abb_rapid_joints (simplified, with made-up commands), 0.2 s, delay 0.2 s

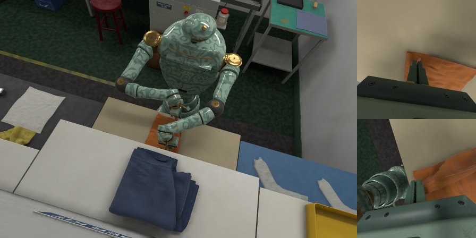R joints 83 20 -86 118 100 -93 39, 372 36 88, 1 32 -95, 100 -7 -1, 3. L joints 97 -1 -102 54 121 -108 90, 581 39 66, 1 23 -97, 0 -97 -23, 2. Torso joints 273. Base. Camera 974 73 1198, -46 -3 -89, -26 96 10
T_ROB_R: MoveAbsJ [83.0,19.5,-85.8,117.6,99.7,-92.8,38.7], v10, fine, tool0;
T_ROB_R: g_MoveTo 2.7;
T_ROB_L: MoveAbsJ [96.7,-1.3,-102.1,54.0,121.0,-108.1,90.4], v10, fine, tool0;
T_ROB_L: g_MoveTo 2.1;
Set_torso [272.8];
Set_base [0.0,0.0,0.0];

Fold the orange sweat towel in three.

T_ROB_R: MoveAbsJ [72.9,28.7,-82.1,121.5,90.6,-83.1,28.2], v300, fine, tool0;
T_ROB_R: g_MoveTo 0.4;
T_ROB_L: MoveAbsJ [94.4,-8.0,-105.0,46.1,118.1,-109.5,90.6], v200, fine, tool0;
T_ROB_L: g_MoveTo 0.0;
